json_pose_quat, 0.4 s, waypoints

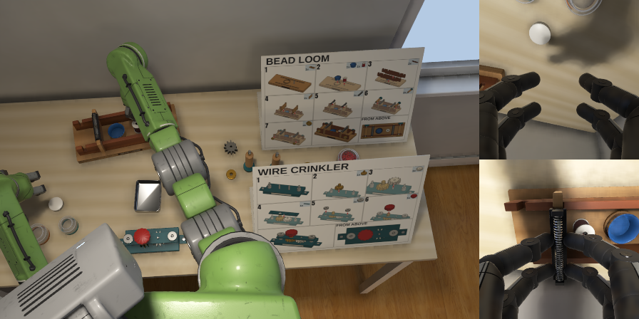R 670 -77 107, -1 -1 -100, 2 100 -1, 9, tips 19 -12 145, 18 13 144, -18 13 144, -18 -12 144. L 504 262 148, 33 5 -94, -18 98 -1, 39, tips 18 28 146, 18 -28 146, -18 -28 146, -18 28 146. Base. Camera -61 -158 1469, 36 -9 -93, -25 -97 0
{"right": {"position": [0.670, -0.077, 0.107], "rotation": [0.004, -0.012, -1.000, 0.006], "gripper": 0.009, "thumb": [0.019, -0.012, 0.145], "index": [0.018, 0.013, 0.144], "middle": [-0.018, 0.013, 0.144], "ring": [-0.018, -0.012, 0.144]}, "left": {"position": [0.504, 0.262, 0.148], "rotation": [0.171, -0.088, 0.981, 0.010], "gripper": 0.039, "thumb": [0.018, 0.028, 0.146], "index": [0.018, -0.028, 0.146], "middle": [-0.018, -0.028, 0.146], "ring": [-0.018, 0.028, 0.146]}, "base": [0.000, 0.000, 0.000]}

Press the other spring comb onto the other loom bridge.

{"right": {"position": [0.673, -0.077, 0.098], "rotation": [0.003, -0.013, -1.000, 0.006], "gripper": 0.000, "thumb": [0.018, 0.018, 0.126], "index": [0.019, -0.028, 0.116], "middle": [-0.017, -0.028, 0.117], "ring": [-0.017, 0.030, 0.114]}, "left": {"position": [0.504, 0.262, 0.149]}}
